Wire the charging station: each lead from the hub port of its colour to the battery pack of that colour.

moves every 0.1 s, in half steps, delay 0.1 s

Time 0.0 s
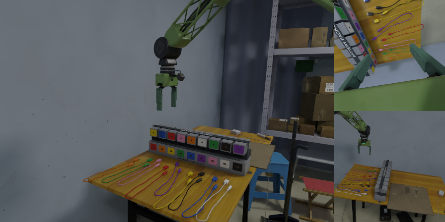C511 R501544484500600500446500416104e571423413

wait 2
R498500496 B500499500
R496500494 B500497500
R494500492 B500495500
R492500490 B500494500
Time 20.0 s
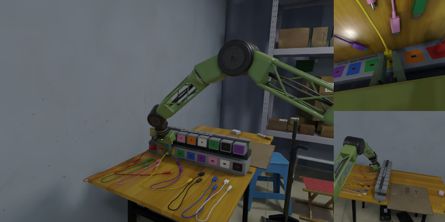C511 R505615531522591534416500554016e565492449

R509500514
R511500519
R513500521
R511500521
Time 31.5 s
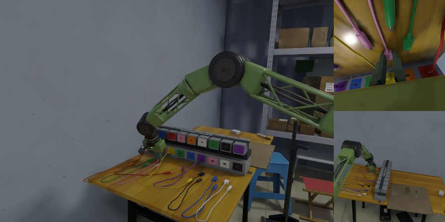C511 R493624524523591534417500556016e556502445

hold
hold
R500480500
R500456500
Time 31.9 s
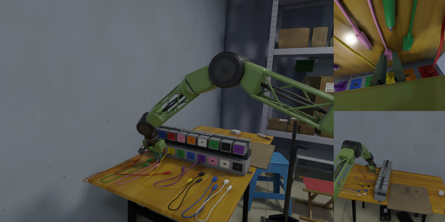C511 R493622524523591534417500556016e557501445

R502440498
R506444492
R523462479
R540482462
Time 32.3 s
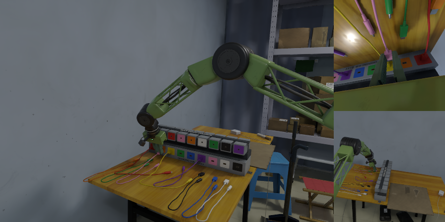C511 R495611521522591534417500556016e560492442

R557496447
R569498433
R573500429
R571504429498498500500
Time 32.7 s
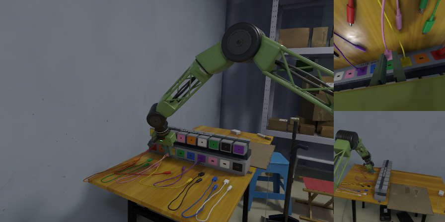C511 R509611508522591535417499556016e566477436

R571504429
R573502427
R573502427
R571504429
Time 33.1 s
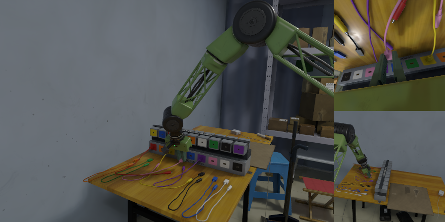C511 R525611492522591535416499555016e572464428

R567510435
R565514443
R558512469
R552510498
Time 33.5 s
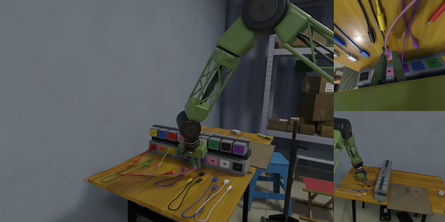C511 R539614480522591534416499555016e576458424

R550508536
R549500560
R545500566500498498500
R539500556
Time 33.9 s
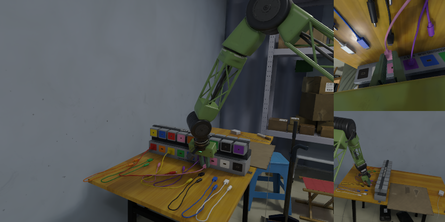C511 R550615491522591534416500554016e582457433

R532502542
R523502527
R511502513
R504500502
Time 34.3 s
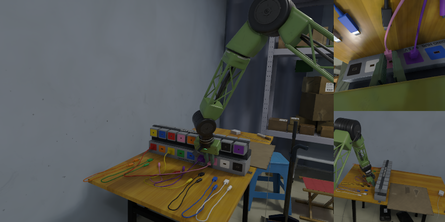C511 R555615497522591534416500554016e585458437

hold
hold
hold
hold
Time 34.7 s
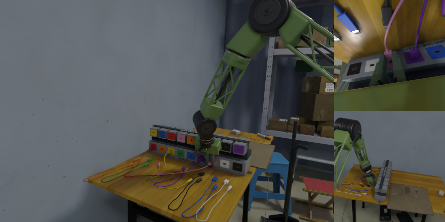C511 R555615497522591534416500554016e585458437

R502500504
R506500508500500502500
R508502510
R507500512
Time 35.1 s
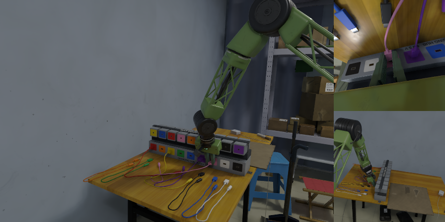C511 R556615498522591534416500554016e586458438

R507500514
R511500517
R511502519
R511502519
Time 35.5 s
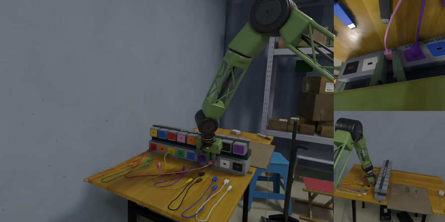C511 R557615500521592534416500554016e588457439

hold
hold
R502500504
R500500500502500498510
R500500500
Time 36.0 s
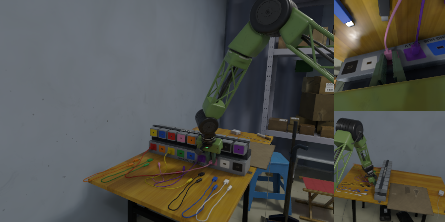C511 R557615500521592534416500554016e588457439

hold
hold
R498496498
R492482490
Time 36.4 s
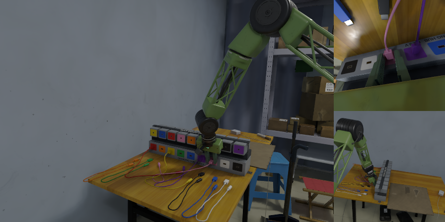C511 R557615501522591534416500554026e588457439

R483470483498500502500
R469472483
R456484490500502500500
R434496507500504500500
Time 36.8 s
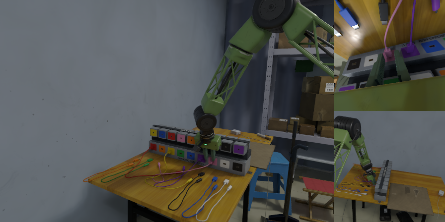C511 R552610498521592533416499554026e586455435

R415500524500504500500
R408504534500506500500
R406504536500506500500
R406504538502504500500
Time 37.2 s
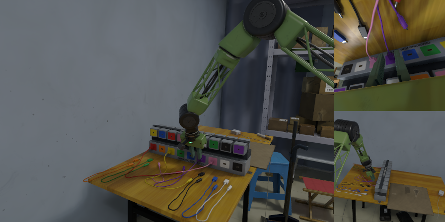C511 R534609503523592532418500558026e577465436

R406506538502504500500
R408504538502506500500
R406504538502506500500
R406504536500504500500
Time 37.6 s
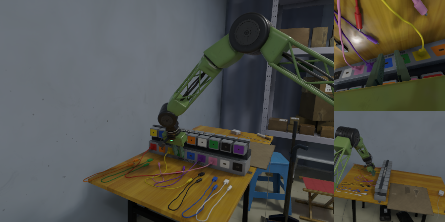C511 R513610511525592532421500561026e567479439

R406506536500504500500
R408510538502506500500
R412512536502506500500
R423516530502504500500
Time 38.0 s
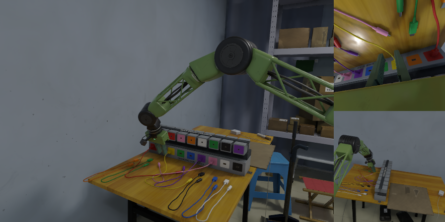C511 R493612519527591530424501565026e556499442

R437516525
R459518516502502502500
R482516509
R494510504
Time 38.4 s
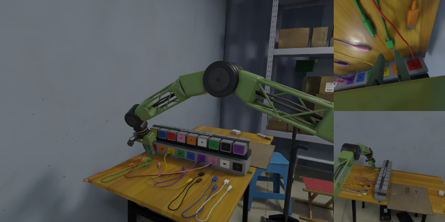C511 R481615524527591530425500566026e551512444

hold
hold
hold
R500514500
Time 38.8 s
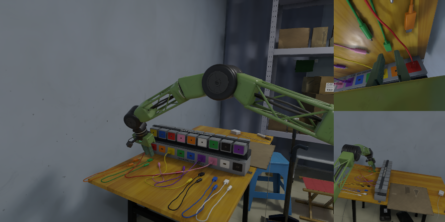C511 R480616524527591531425500566026e551512444

R502530500500502498500
R500534500
R500526498
R500516498
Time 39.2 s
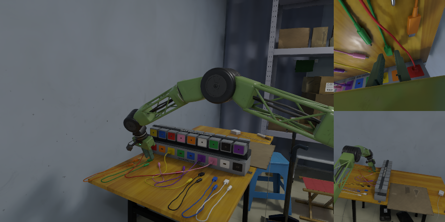C511 R480622524528591531426500567026e549516445

R500510500500500500483
hold
R502502502
hold
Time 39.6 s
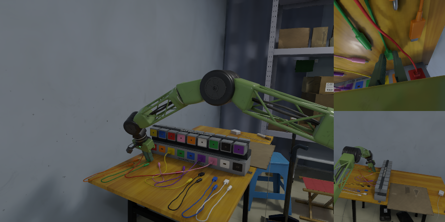C511 R481623524528591531426500567016e549517445

R500500500
hold
hold
R502484500
